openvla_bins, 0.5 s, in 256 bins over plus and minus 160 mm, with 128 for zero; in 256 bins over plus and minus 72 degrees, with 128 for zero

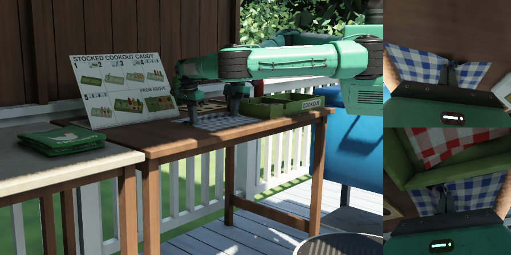R 177 -59 1811, -13 99 10, 67 16 -73, 2. L 8 -27 1663, 12 94 33, -67 -17 72, 2. Base. Camera 1142, 0 -98 -21

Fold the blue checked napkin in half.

125 109 127 128 128 128 0 125 107 127 128 128 128 3 128 128 128
